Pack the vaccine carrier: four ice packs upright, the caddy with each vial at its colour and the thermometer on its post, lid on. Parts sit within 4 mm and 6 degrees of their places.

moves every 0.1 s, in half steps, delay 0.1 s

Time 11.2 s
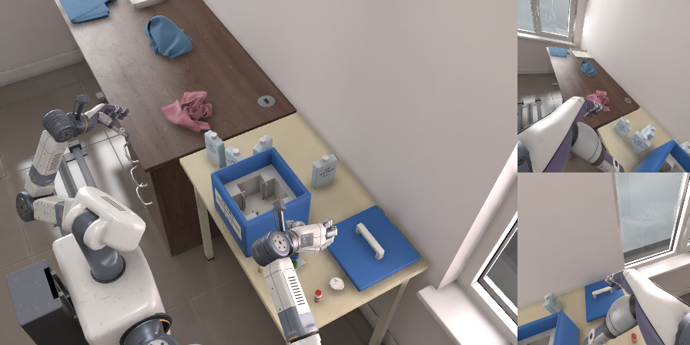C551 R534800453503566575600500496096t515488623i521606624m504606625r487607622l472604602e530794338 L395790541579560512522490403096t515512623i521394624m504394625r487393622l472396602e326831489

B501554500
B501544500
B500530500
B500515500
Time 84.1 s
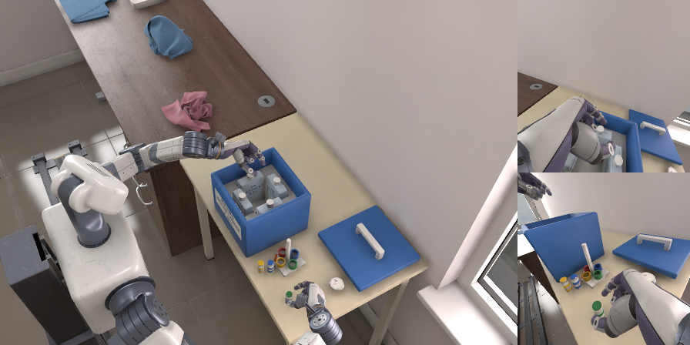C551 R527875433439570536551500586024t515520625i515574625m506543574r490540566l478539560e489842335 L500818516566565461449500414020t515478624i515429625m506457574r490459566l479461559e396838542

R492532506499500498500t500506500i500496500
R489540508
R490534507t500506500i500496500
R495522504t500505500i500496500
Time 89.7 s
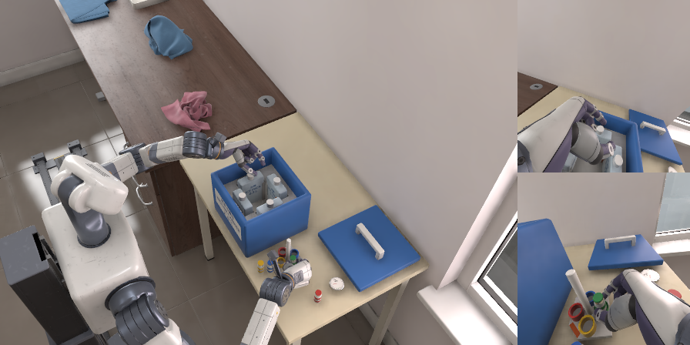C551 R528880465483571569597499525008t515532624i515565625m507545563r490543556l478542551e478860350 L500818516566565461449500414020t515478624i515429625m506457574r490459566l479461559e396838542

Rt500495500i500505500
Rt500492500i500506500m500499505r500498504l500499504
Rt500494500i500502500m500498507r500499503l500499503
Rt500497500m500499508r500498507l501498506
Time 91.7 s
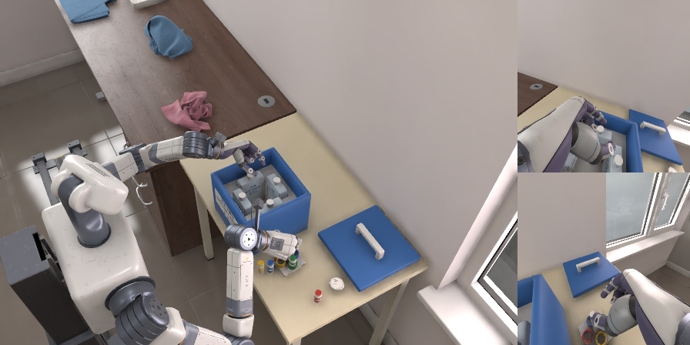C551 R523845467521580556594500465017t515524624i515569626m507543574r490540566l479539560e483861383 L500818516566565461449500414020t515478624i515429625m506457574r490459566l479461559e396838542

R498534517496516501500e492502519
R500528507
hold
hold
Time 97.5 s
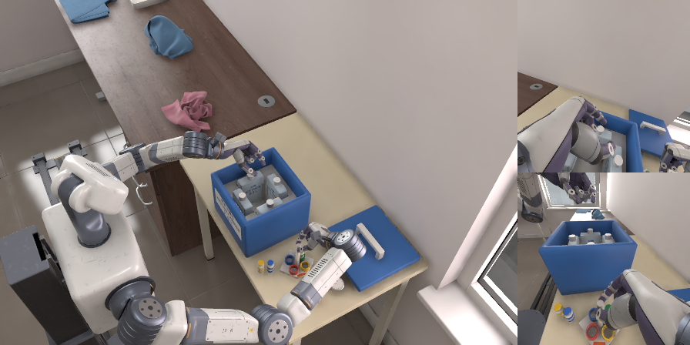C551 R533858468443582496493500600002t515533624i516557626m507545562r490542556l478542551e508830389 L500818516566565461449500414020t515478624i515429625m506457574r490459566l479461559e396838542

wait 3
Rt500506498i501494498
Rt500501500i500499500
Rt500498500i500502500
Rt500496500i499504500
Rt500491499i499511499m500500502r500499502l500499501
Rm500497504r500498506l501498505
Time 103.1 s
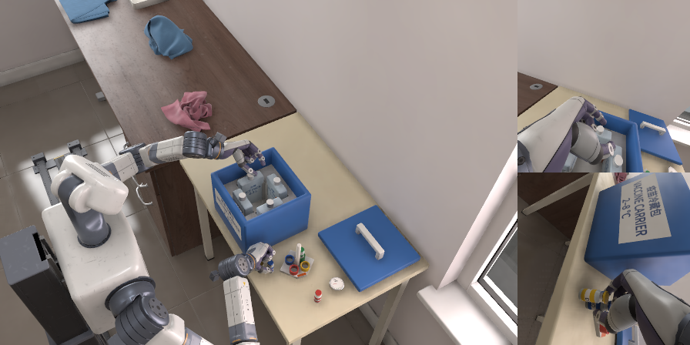C551 R509882464560580499501500600007t515531624i515562625m507544568r490540560l479539554e491852359 L500818516566565461449500414020t515478624i515429625m506457574r490459566l479461559e396838542

R521450512
R546442521m500500497r500501498l500501498
R564448529
R567464532
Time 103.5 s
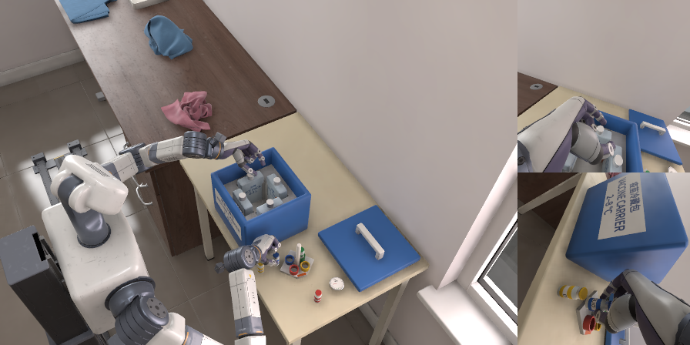C551 R517871467560580499501500600007t515531624i515562625m507544564r490541557l479540552e497847364 L500818516566565461449500414020t515478624i515429625m506457574r490459566l479461559e396838542

R552488526i502486496m500501498r500501499l500501499
R534510515
R516516505
R506510501r499501499
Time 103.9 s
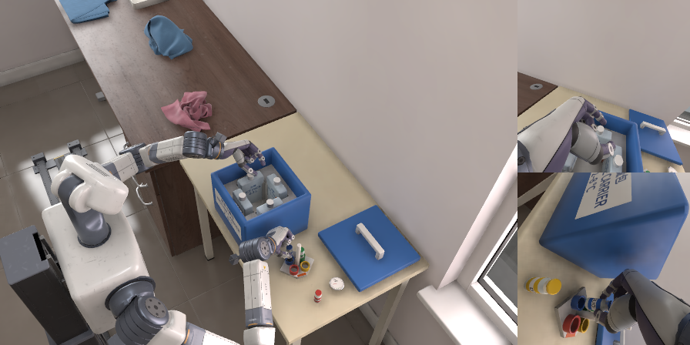C551 R525871471560580499501500600008t515531624i515562625m507545562r490542556l478541551e499846367 L500818516566565461449500414020t515478624i515429625m506457574r490459566l479461559e396838542

hold
R498502501
hold
hold
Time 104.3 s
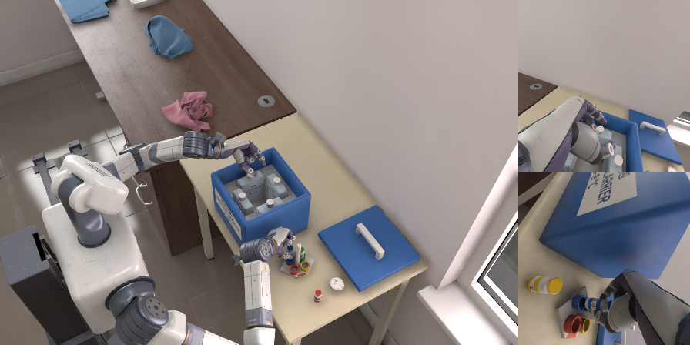C551 R525871471560580499501500600008t515531624i515562625m507545562r490543556l478542551e498846367 L500818516566565461449500414020t515478624i515429625m506457574r490459566l479461559e396838542

hold
R502504499500500503500
R503508498501500504500
R503512498501500504500
R502516499
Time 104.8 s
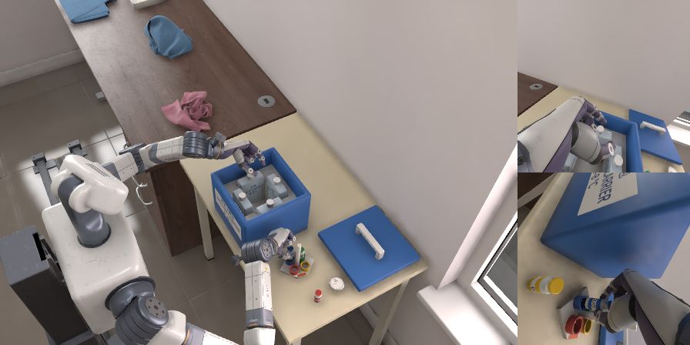C551 R525873471558581500501500600008t515531624i515562625m507545562r490543556l478542551e498846366 L500818516566565461449500414020t515478624i515429625m506457574r490459566l479461559e396838542

R502516499
R500516500
R500516500
R500518500
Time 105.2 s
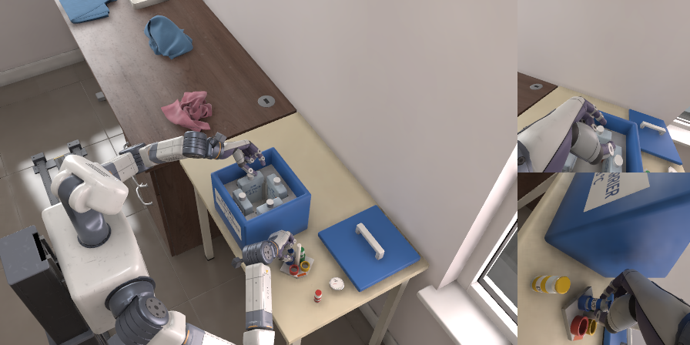C551 R525876471558581499501500600008t515531624i515562625m507545562r490543556l478542551e497847366 L500818516566565461449500414020t515478624i515429625m506457574r490459566l479461559e396838542

R500518500
R500516500
R500510500
hold
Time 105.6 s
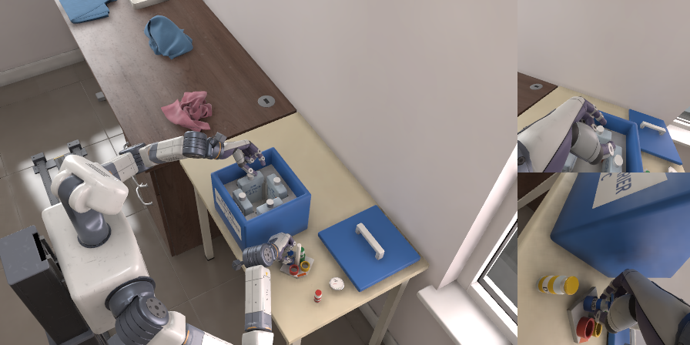C551 R525879471558581500501500600008t515531624i515562625m507545562r490543556l478542551e496848365 L500818516566565461449500414020t515478624i515429625m506457574r490459566l479461559e396838542

hold
hold
R500494500t500513497
R500484500
R501478502
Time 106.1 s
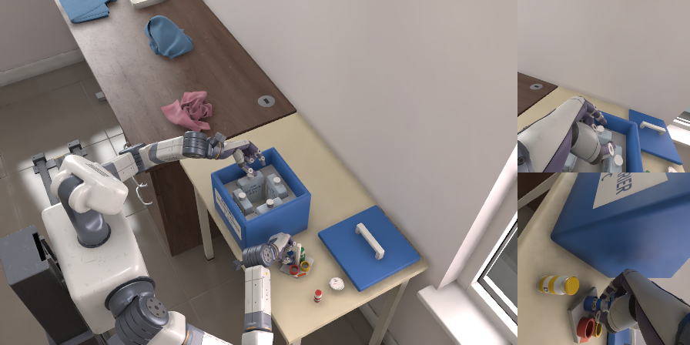C551 R525878471558581500501500600008t515531624i515562625m507545562r490543556l478542551e497848366 L500818516566565461449500414020t515478624i515429625m506457574r490459566l479461559e396838542

R500480500
R500486500
hold
hold
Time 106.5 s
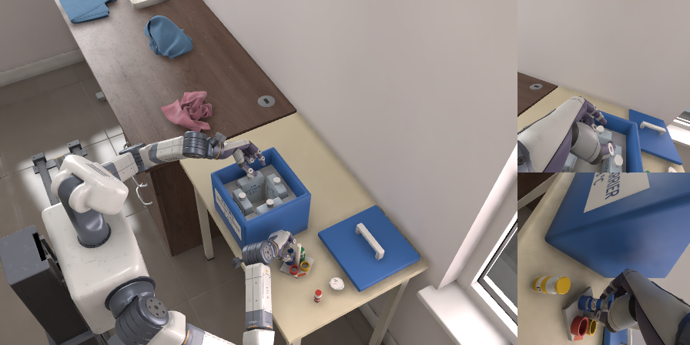C551 R525875471558581500501500600008t515531624i515562625m507545562r490543556l478542551e497847366 L500818516566565461449500414020t515478624i515429625m506457574r490459566l479461559e396838542

hold
hold
R493484498
R482470493499500498500
R460476483499500496500
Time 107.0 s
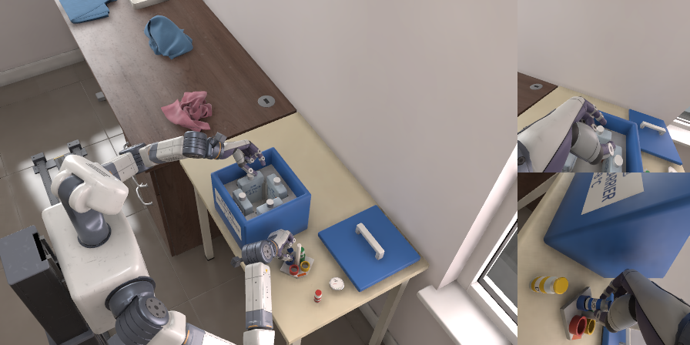C551 R524873470558581500501500600008t515531624i515562625m507545562r490543556l478542551e498847366 L500818516566565461449500414020t515478624i515429625m506457574r490459566l479461559e396838542

R438498474500500493500
R427522470498500491500e475522474
R434536472500500490500e471524474
R457542483500500493500
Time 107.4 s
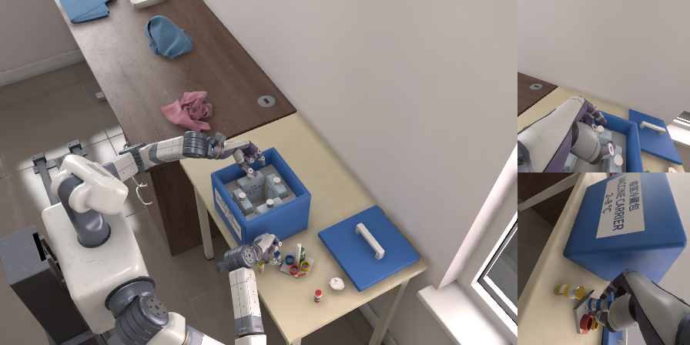C551 R512873465563578499501500600008t515531624i515562625m507545562r490543556l478542551e495849362 L500818516566565461449500414020t515478624i515429625m506457574r490459566l479461559e396838542

R478542491
R496536498
R500530500
R500522500
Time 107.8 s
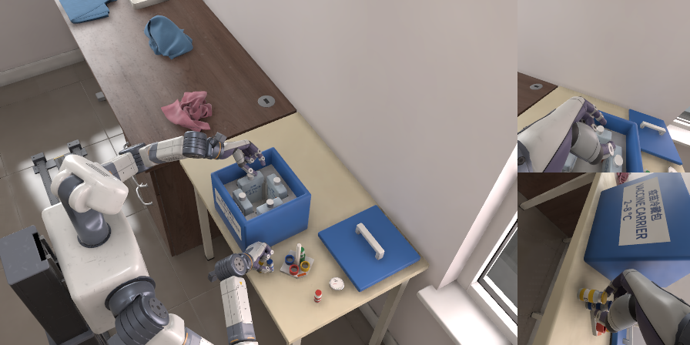C551 R509882464564577499501500600008t515531624i515562625m507545562r490543556l478542551e490853359 L500819516566565461449500414020t515478624i515429625m506457574r490459566l479461559e396838542

R499520498
R499518498t503513496
hold
hold
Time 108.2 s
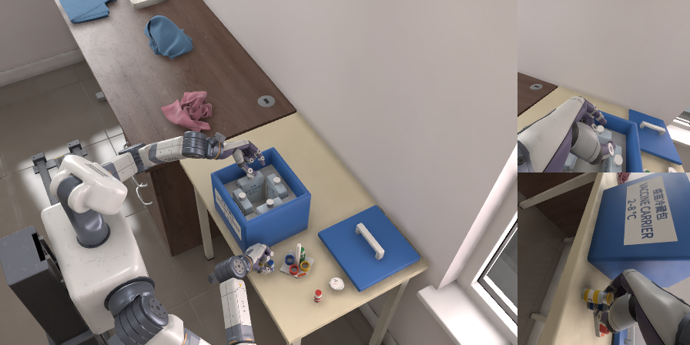C551 R508883464565576500501500600008t512531624i515562625m507545562r490543556l478542551e489853359 L500818516566565461449500414020t515478624i515429625m506457574r490459566l479461559e396838542

Rt506513496
hold
R501500502500500500500
Rt507514497
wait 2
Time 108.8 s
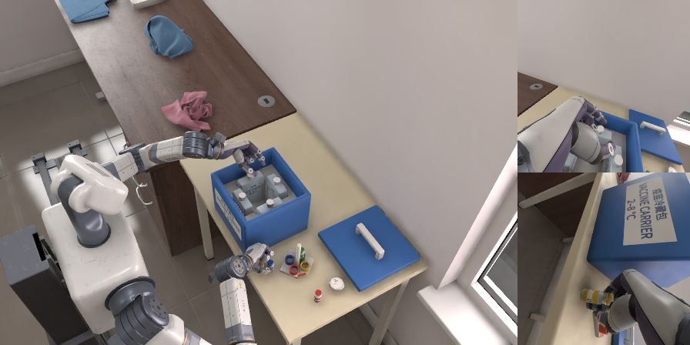C551 R508883464565576500501500600008t514530624i515562625m507545562r490543556l478542551e489854359 L500818516566565461449500414020t515478624i515429625m506457574r490459566l479461559e396838542

hold
R500500500
hold
hold
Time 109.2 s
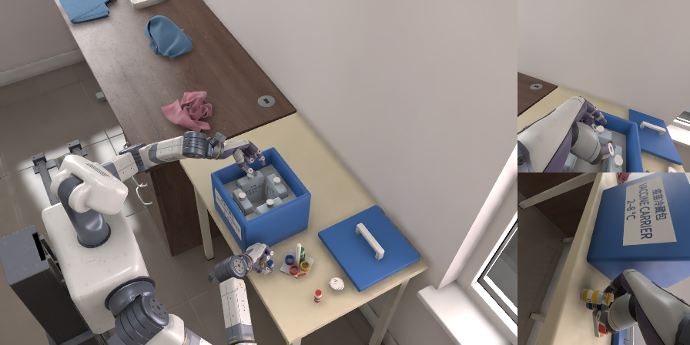C551 R508882464565576500501500600008t514531624i515562625m507545562r490543556l478542551e490853359 L500818516566565461449500414020t515478624i515429625m506457574r490459566l479461559e396838542

hold
R500500500
hold
hold
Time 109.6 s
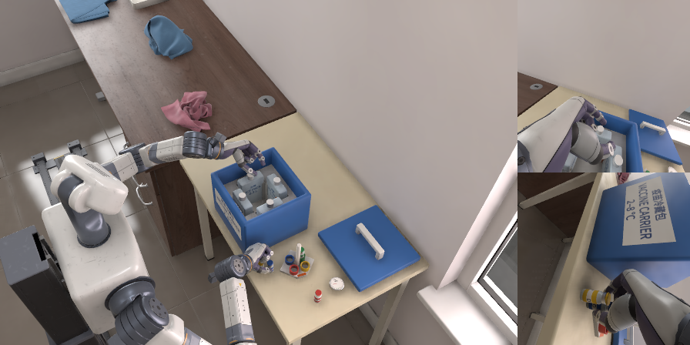C551 R508882464565576500501500600008t515531624i515562625m507545562r490543556l478542551e490853359 L500818516566565461449500414020t515478624i515429625m506457574r490459566l479461559e396838542

hold
Rt503512497i502488496
R500506500t502506499i501494499
R502514499498500501500t500499500i500501500
R502516499t500497500i500503500
